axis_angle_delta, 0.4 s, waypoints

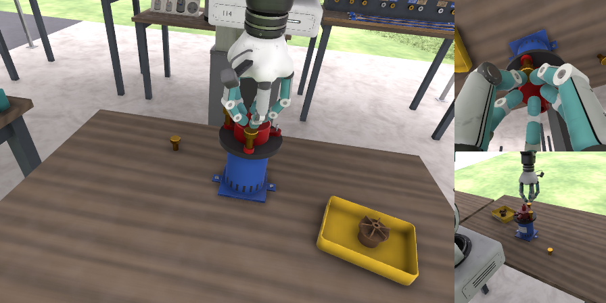R 597 85 223, -12 -1 -99, -95 -30 12, 25, tips 0 -20 145, 17 -10 145, 16 13 146, -8 20 147, -20 -2 146. Base. Camera 1047 107 475, -79 -11 -60, -19 98 7

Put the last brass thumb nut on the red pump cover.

position: -3.6 -5.5 2.2; rotation: 0.11 -0.03 0.99 11.8; gripper: 3.6; thumb: 0.0 -0.6 0.2; index: 0.7 0.0 0.1; middle: 0.0 0.8 0.1; ring: -0.7 0.2 0.0; little: -0.5 -0.6 0.0
base: 0.0 0.0 0.0
